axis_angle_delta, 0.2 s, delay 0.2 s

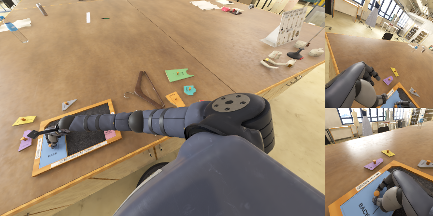R 609 250 33, -11 63 -77, 98 20 2, 2, tips 15 34 124, 16 57 125, 7 45 63, -10 43 56, -22 42 51. L 469 424 247, 63 -62 -47, -66 -74 11, 23, tips 15 -20 124, 15 -73 125, 6 -44 74, -10 -40 66, -22 -39 60. Base. Camera 102 -49 595, 41 -39 -82, -69 -72 0

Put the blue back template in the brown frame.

right position: 0.0 0.0 0.0; rotation: 0.66 -0.75 -0.06 0.5; gripper: 0.4; thumb: 0.0 -0.2 0.0; index: 0.0 0.2 0.0; middle: 0.0 0.0 0.0; ring: 0.0 -0.1 0.0; little: 0.0 0.0 0.0
left position: 0.0 0.0 0.0; gripper: 2.3; thumb: 0.0 0.0 -0.1; index: 0.0 0.0 0.0; middle: 0.0 0.0 -0.1; ring: 0.0 0.0 0.0; little: 0.0 0.0 0.0
base: 0.0 0.0 0.0
